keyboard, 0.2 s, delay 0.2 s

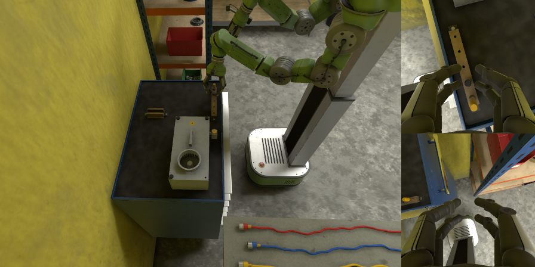R 132 744 1114, -39 91 10, 23 -1 97, 24, tips 18 -20 147, 18 20 147, -18 20 146, -18 -20 147. L 36 871 831, -13 91 -40, -95 1 33, 25, tips 18 21 147, 18 -20 147, -18 -21 146, -18 21 147. Base. Camera 926, -3 83 55, 100 3 0

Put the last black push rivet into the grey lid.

R> x1 L> f3
